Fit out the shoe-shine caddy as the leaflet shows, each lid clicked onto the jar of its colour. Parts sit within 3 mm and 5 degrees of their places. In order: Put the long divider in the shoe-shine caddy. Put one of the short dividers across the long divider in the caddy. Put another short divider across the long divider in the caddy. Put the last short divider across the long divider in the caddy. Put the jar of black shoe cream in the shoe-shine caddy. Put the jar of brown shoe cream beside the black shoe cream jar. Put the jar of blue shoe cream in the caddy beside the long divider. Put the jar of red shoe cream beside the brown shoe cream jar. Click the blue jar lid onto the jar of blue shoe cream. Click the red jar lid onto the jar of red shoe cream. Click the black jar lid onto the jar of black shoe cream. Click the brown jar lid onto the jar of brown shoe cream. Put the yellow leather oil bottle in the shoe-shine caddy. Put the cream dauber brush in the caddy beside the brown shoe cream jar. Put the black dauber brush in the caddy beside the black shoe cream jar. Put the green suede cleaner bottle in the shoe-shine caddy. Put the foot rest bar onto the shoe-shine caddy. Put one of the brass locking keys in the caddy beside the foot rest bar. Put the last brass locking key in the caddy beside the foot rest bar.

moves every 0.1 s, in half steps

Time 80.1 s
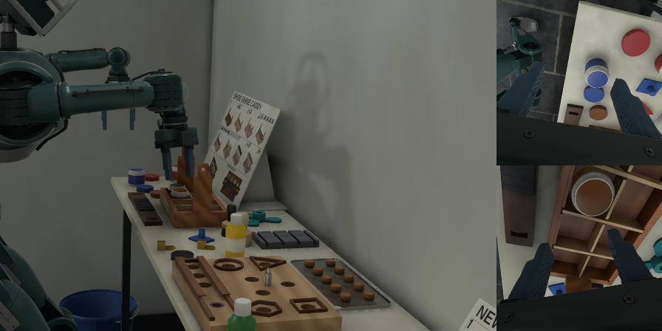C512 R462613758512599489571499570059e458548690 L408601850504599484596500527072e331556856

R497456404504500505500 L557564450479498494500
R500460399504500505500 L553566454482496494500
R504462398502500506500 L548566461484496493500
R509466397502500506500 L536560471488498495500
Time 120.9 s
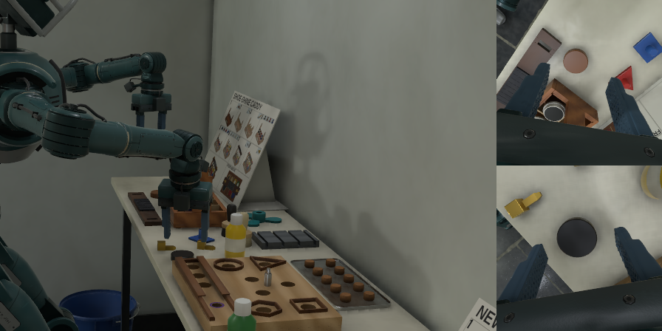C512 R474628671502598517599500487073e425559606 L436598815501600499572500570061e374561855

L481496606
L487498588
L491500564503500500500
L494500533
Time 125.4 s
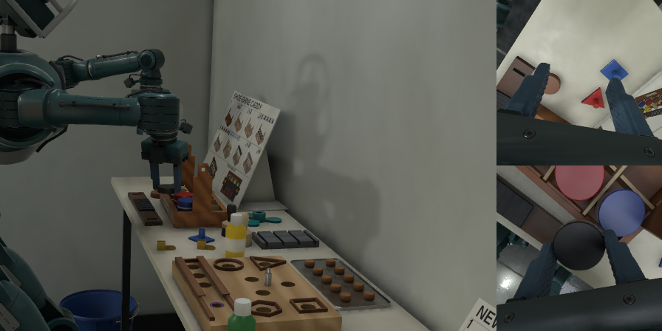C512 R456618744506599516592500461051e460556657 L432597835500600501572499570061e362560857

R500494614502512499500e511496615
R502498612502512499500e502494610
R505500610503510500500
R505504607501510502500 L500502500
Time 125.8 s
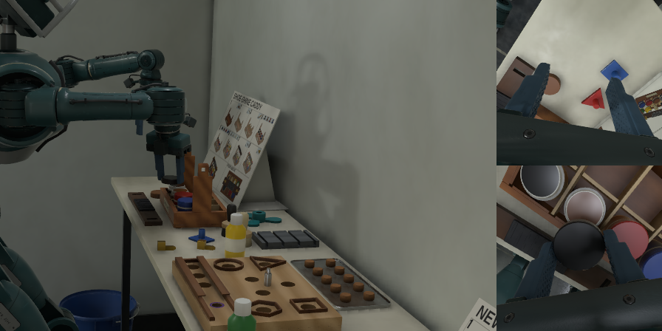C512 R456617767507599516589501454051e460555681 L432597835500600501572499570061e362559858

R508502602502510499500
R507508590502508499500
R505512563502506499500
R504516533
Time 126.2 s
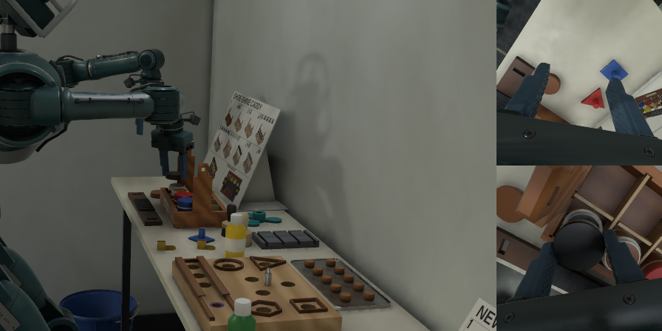C512 R457619784508599515586501449051e456557700 L432597835500600501572499570061e362559858

R503512510
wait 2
R502500499
hold
R504502499
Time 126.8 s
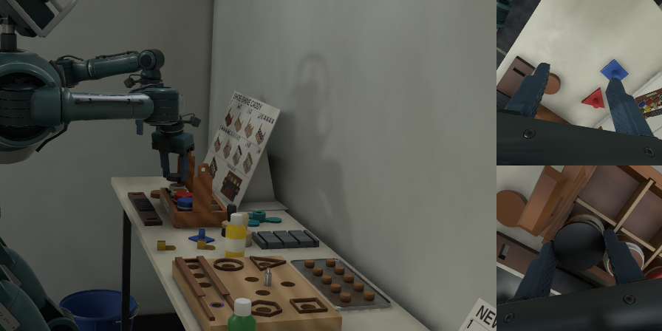C512 R457620784509598516586500449051e455558701 L432597835500600501572499570061e362559858

R504506499
R506508498
R506508498
R504508499
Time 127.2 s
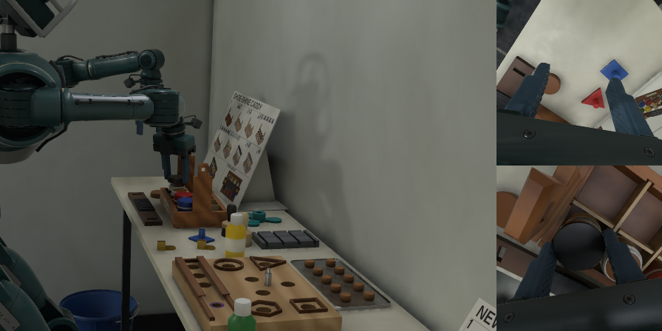C512 R458622784509598516586500449051e455559701 L432597835500600501572499570061e362559858

R503510500
R503510500
R500510500
R500510500
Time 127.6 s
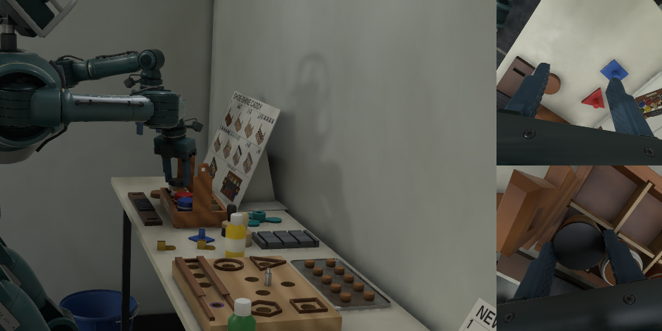C512 R459624784509598515586500449051e455560701 L432597835500600501572499570061e362559858

R500510500
R500510500
R500510500
R500510500
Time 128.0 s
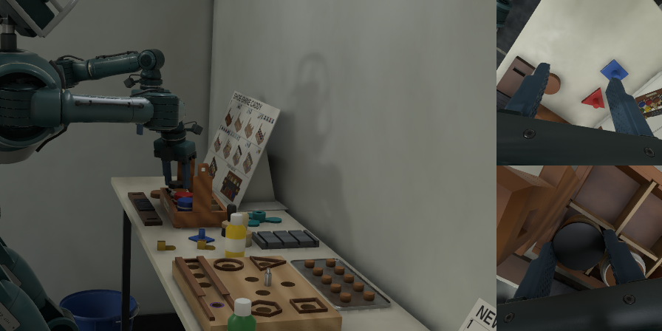C512 R459626784509598516586501449051e455561701 L432597835500600501572499570061e362559858

R500510500
R500514500
R500516500
R500518500498500501500
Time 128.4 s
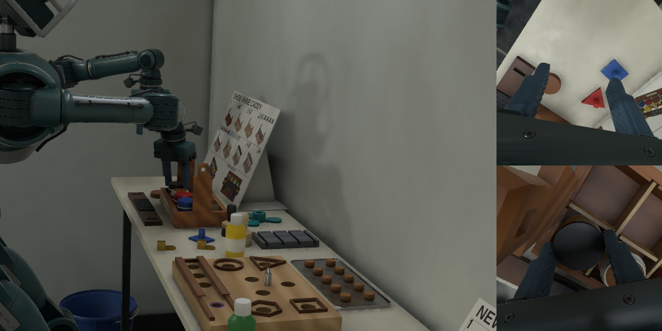C512 R459626784509598516586500449051e455561701 L432597834500600501572499570061e362559858

hold
R500502500
hold
hold
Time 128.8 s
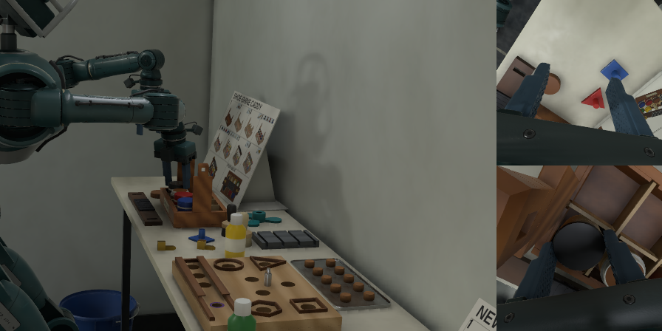C512 R459626784509598515586500449051e455561701 L432597835500600500572499570061e362559858

hold
R500502500500500500500
hold
R499500498
R499496498
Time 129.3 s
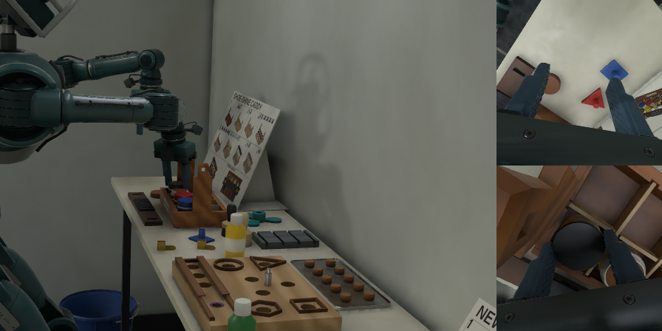C512 R459626784509598515586500449051e455561701 L432597835500600501572499570061e362559858

R497496500
R496496501
hold
R497502500
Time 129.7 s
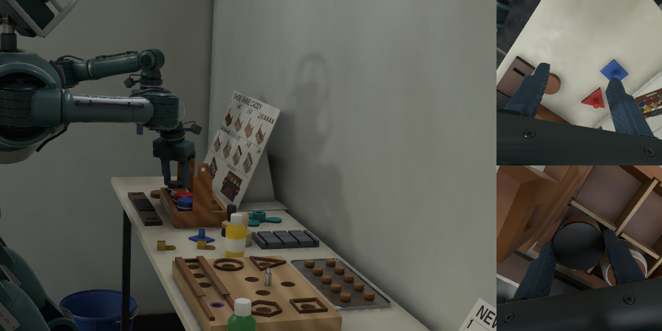C512 R458626784509598515586500449051e455561701 L432597835500600501572499570061e362559858

hold
hold
hold
R500500500500500500511
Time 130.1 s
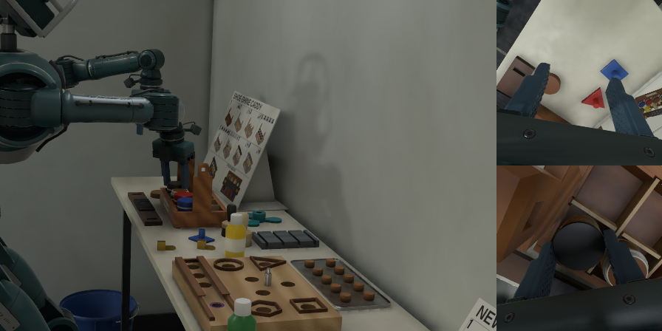C512 R458626784509598515586500449051e455561701 L432597835500600501572499570061e362559858

hold
hold
hold
R500498500 L502502499500500500511
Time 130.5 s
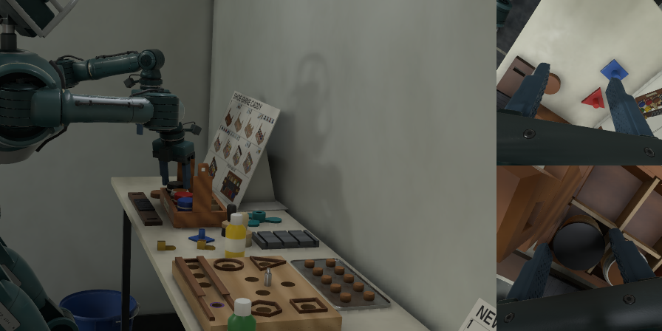C512 R458626784509598515586500449062e455561701 L432597835500600501572499570061e362559858

R500482500 L504510489500494500500
R501466494 L508522478500486500500
R501450473498500501500 L512538461500478500500
R501444448 L518550446500470500500
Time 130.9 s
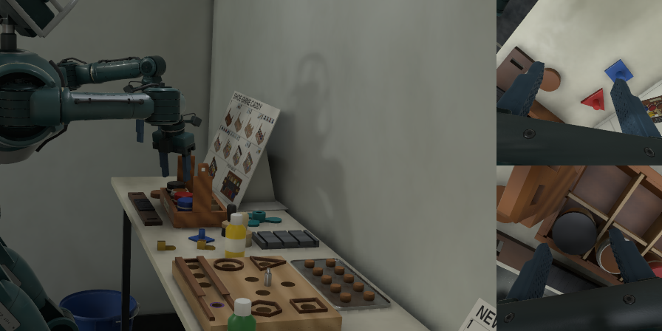C512 R458618780509599515586500449062e456558699 L434603829500600500563499578072e365561857

R502446426497500503500 L522554438500466500500
R501454413 L522556438500466500500
R501458403495500504500 L520560439500466500500
R502462398 L520564442500466500500
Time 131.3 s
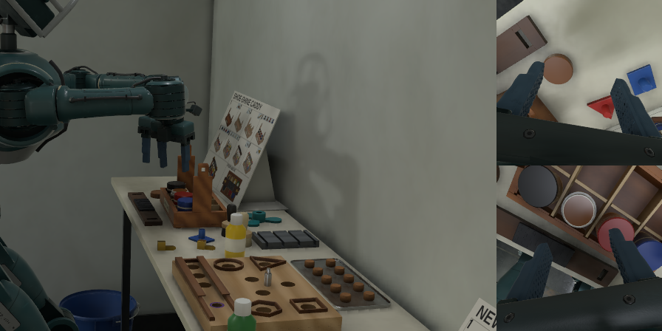C512 R458609764507599513586501449062e460552682 L438614817500600500544500590072e373566854

R505466395494500502500 L518566446500468500500
R508470393494500502500 L516566453500474500500
R512472392495500504500 L510554468499482498500e521516488
R513474393495500504500 L504540483e506512495
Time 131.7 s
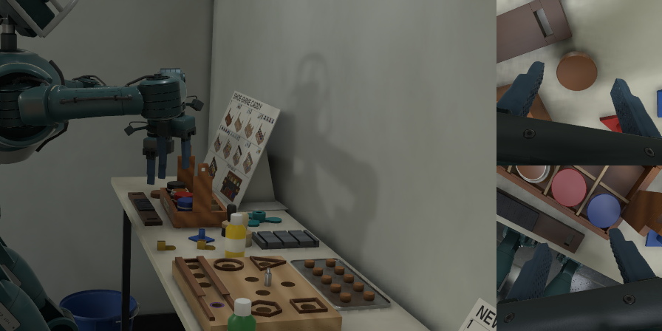C512 R460602739505599510586501449062e460549661 L442628807500600500525500597072e380572851

R516476391494500505500 L502520496e503504497
R521480393493500504500 L500508500500500500500e502504499
R525484392
R529486393494500502500
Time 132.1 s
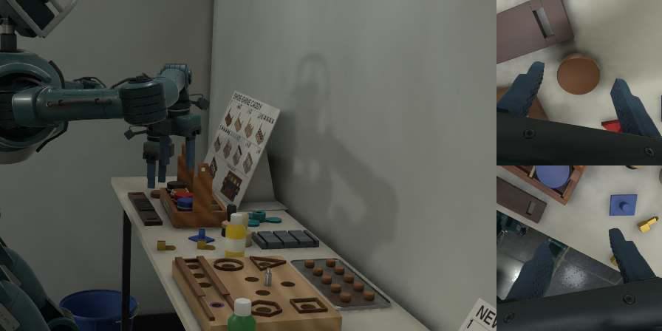C512 R464598720504600507586500449062e454548641 L442630807500600500525500597072e381573851

R533488392495500504500
R537492394495500504500e456502427
R539496396494500502500e455504433
R541498399494500502500e457506442
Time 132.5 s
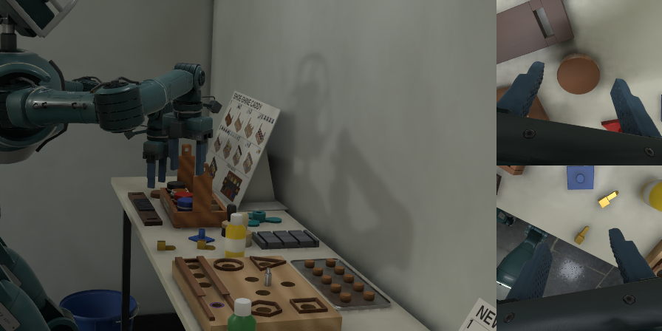C512 R472596698502600504586500449062e445549625 L442630807500600500525500597072e380573851

R543500398494500502500
R544502402494500502500
R535500422
R522500448498500501500
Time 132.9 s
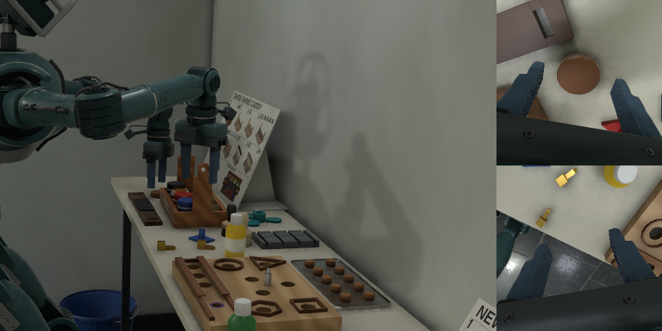C512 R480596678500600501586501449062e437551616 L442630807500600500525500597072e380572851

R511500473
hold
hold
hold
hold
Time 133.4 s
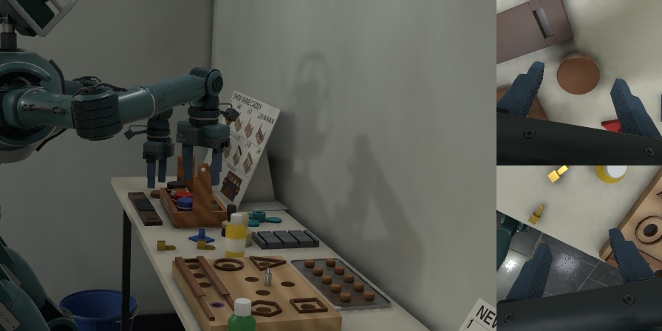C512 R482596674500600501586501449062e436552615 L442630807500600500525500597072e380572851

L507508499
L514516499
L513526497
L507530496
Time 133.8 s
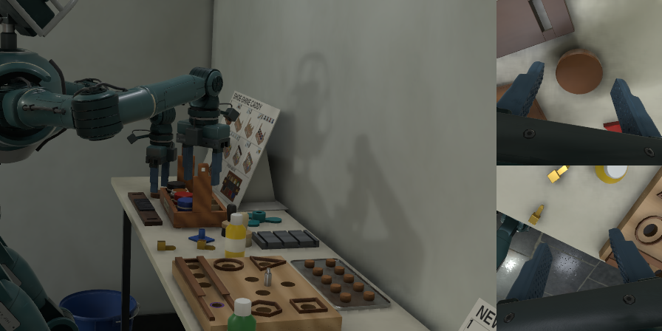C512 R482596674500600501586501449062e436552615 L444633807500600500525500597072e382574849

L502528499500498500500
L500522500
L500514500
hold
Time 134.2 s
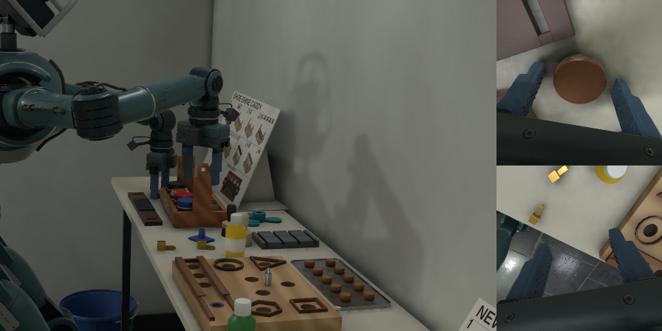C512 R482596675500600501586501449062e436552615 L444637807500600500524500597072e382576849

hold
L500500500500500500460
L500500500500500500460
L500500500500500500460
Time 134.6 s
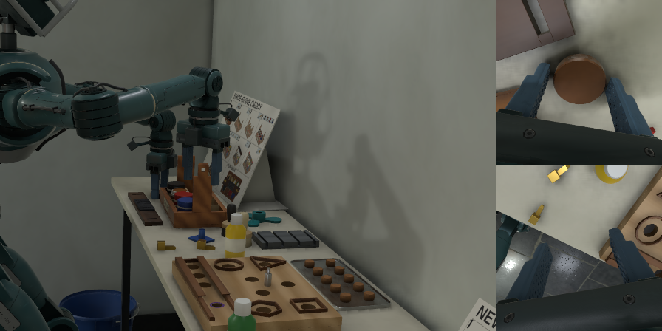C512 R482596675500600501586501449062e436552615 L444637807500600500524500597056e382576849

L500498500500500500460
L500498500500500500460
L500500500500500500490
L500500500500500500490
L500500500500500500490
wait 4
L500482500
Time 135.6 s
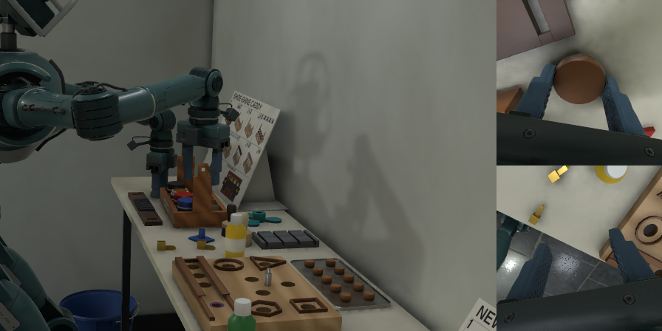C512 R482596674500600501586501449062e436552615 L444637807500600500525500597050e382576849

L499462496500502500500
L500440482500508500500
L500428462500514500500
L499428439498522501500
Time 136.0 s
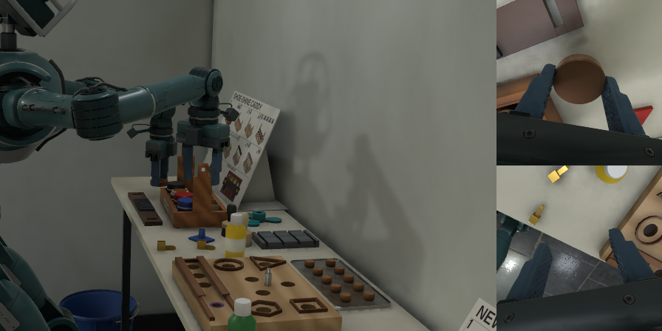C512 R482596675500600501586501449062e436552615 L444626803500600500530500595050e384572849

L501436422498528501500
L514446413500532500500
L527456410501534502500e576482448
L548470414500536500500e580482437
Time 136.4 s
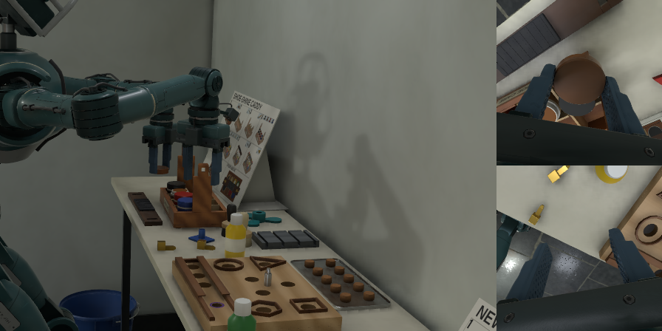C512 R482596675500600501586501449062e436552615 L446615788500600500547500588050e397569841

L565484421500536500500e577488429
L568504434500532500500e564496432
L562520446499526498500
L541532469499516498500
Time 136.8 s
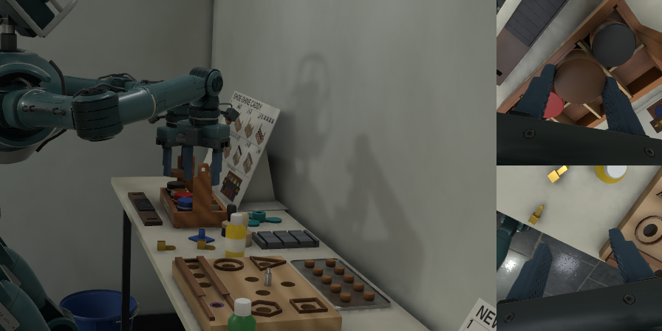C512 R482596674500600501586501449062e436552615 L460614771499600500569500572050e411567827

L520534486
L506524498
hold
hold
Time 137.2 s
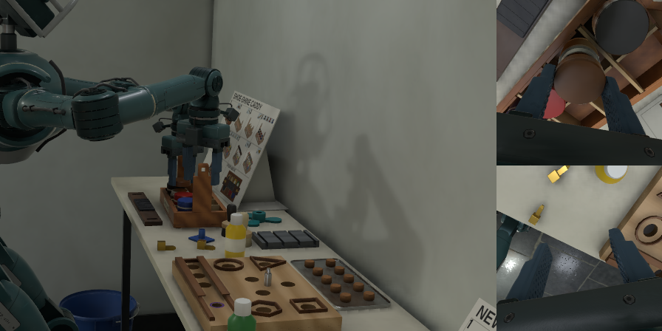C512 R482596675500600501586501449062e436552615 L463619769499600500571500570050e413570825

hold
L500502500
L500504500
L498508501
L498510501500500497500
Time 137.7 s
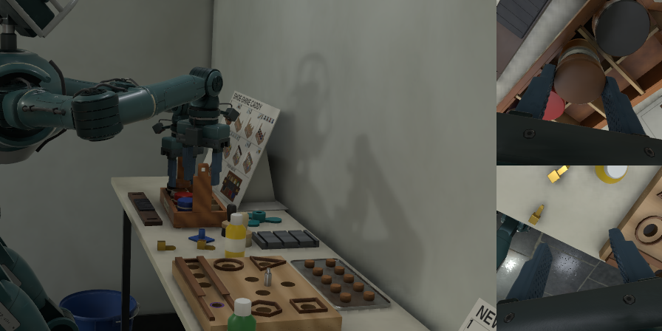C512 R482596674500600501586501449062e436552615 L463620769500600500571500571050e412570825

L498510501
L498510501
L498512501
L498512501
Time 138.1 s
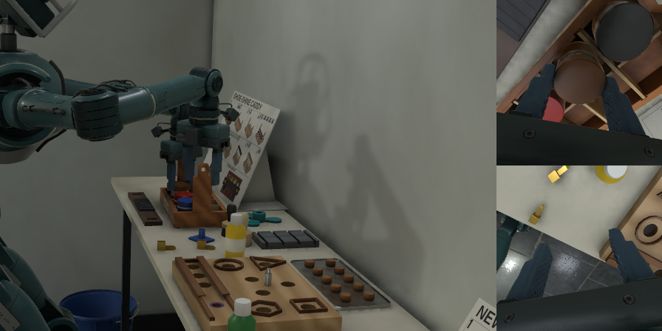C512 R482596674500600501586501449062e436552615 L462622769501600500571499571050e412571825

L500512500
L500510500
L499510498
L500508500
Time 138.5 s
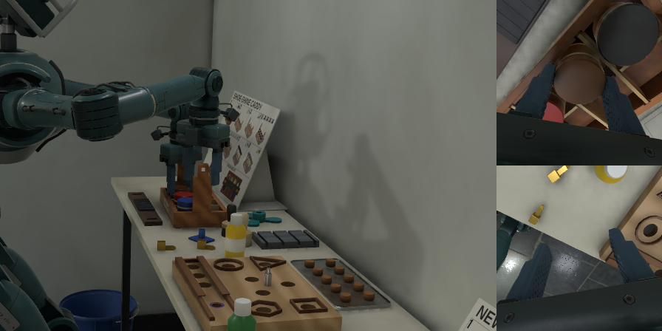C512 R482596674500600501586501449062e436552615 L462624769501600500571499571050e412572825

L500508500
L500510500
L500512500
L500516500
L500518500
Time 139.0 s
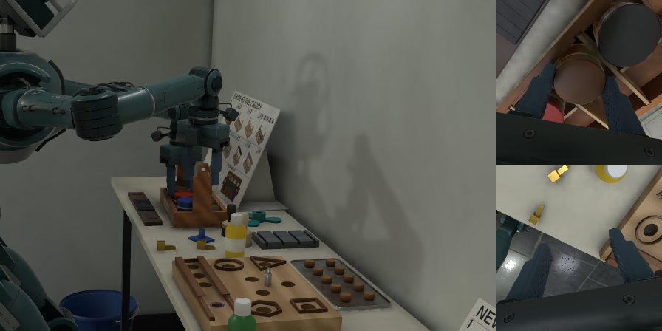C512 R482596674500600501586501449062e436552615 L462625769501600500571499571050e411573825

L500500500
hold
hold
hold
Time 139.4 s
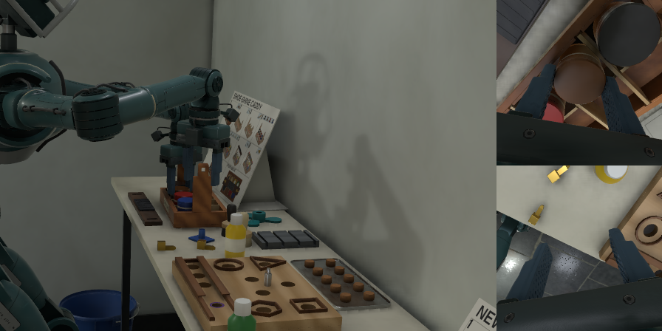C512 R482596674500600501586501449062e436552615 L462625769501600500571499571050e412573825

hold
hold
L500502500500500500511
hold
hold
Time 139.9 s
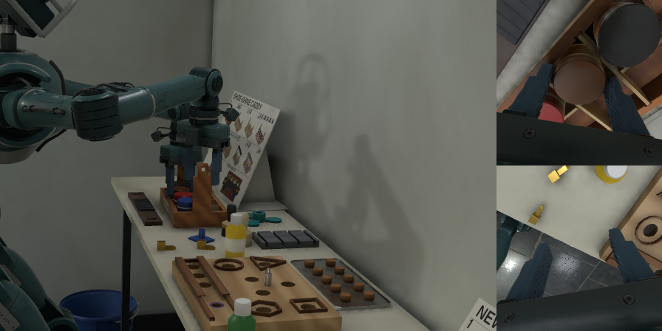C512 R482596674500600501586501449062e436552615 L462625769501600500571499571061e411573825

hold
R500500500500500500491
R510504502500498500500 L500490500
R526510507500496500500 L500478500
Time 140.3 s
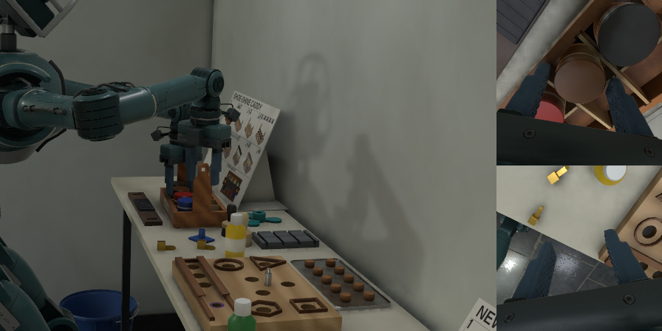C512 R483597675500600501586501449053e437552616 L462624769501600500571499571061e411573825

R551520515500494500500 L491460508
R573528523500490500500 L474446519
R583534525499488498500 L458436534
R582536524499488498500 L447430543
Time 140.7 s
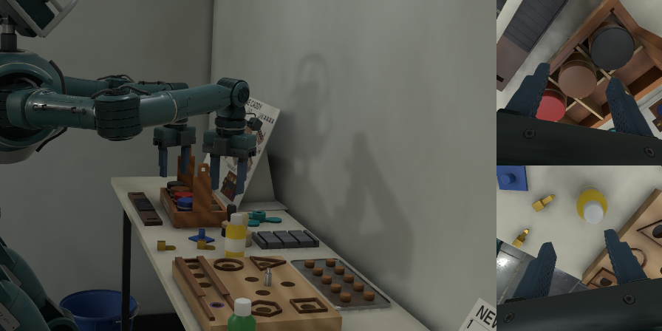C512 R498603679499600500590501456053e445553624 L456612774501600500571499571061e408568830

R562534516499492498500 L446434557
R536528509 L446442573
R517518504500498497500 L450456585
L455466594e425478559
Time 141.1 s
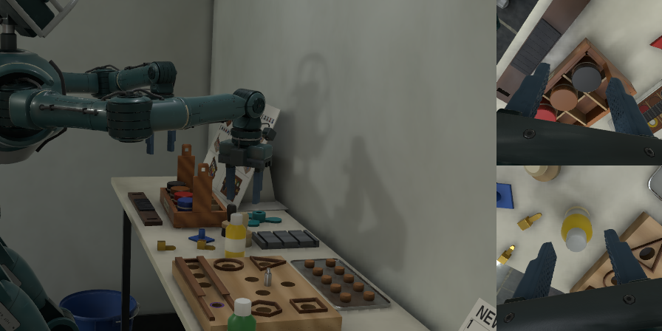C512 R505608681500600500591500459053e449555631 L445601790501600500571499571061e397563842

Re500496500 L462476599500500503500
L464482602
R500498500500500500500 L468488603
L473496605
